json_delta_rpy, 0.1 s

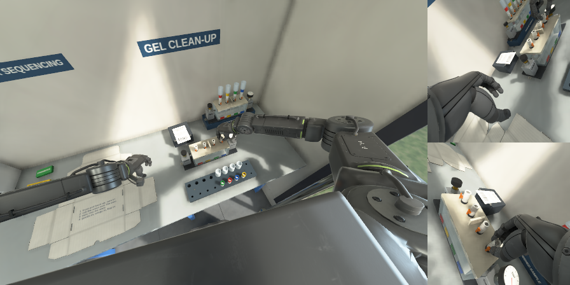R 530 -160 929, 0 7 -100, 81 58 4, 8, tips 12 27 104, 20 47 105, 5 49 105, -9 36 47, -18 35 43. L 416 196 983, 1 1 -100, -95 31 -1, 34, tips 13 -16 104, 20 -62 105, 5 -62 105, -9 -34 55, -18 -33 50. Base. Head -14 56. Camera 122 -17 1531, 54 -13 -83, -24 -97 0

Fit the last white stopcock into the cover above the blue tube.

{"right": {"position": {"x": -0.1, "y": 0.0, "z": -2.0}, "grip": 0.00, "thumb": {"thumb_x": 0.0, "thumb_y": 5.0, "thumb_z": -3.0}, "index": {"index_x": 0.0, "index_y": -2.0, "index_z": -2.0}, "middle": {"middle_x": 0.2, "middle_y": -3.5, "middle_z": -1.2}}}
